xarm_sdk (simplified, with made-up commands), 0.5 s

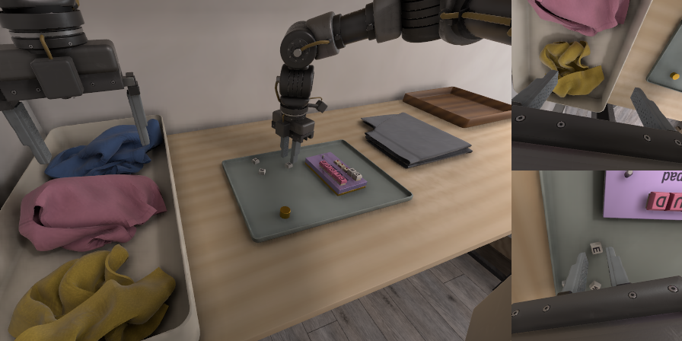R 538 -468 42, 0 0 -100, -99 13 0, 28. L 550 -36 252, 0 0 -100, -36 -93 0, 110. Camera 192 21 423, 56 -58 -59, -71 -70 1
right.set_servo_cartesian([538.3, -467.9, 41.9, 179.8, -0.2, -97.5])
right.set_gripper_position(217)
left.set_servo_cartesian([550.1, -35.7, 251.7, -179.8, 0.2, -21.2])
left.set_gripper_position(850)

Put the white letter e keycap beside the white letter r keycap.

right.set_servo_cartesian([537.6, -468.8, 27.4, 180.2, -0.1, -97.7])
left.set_servo_cartesian([549.8, -35.4, 251.7, -179.9, 0.2, -21.1])
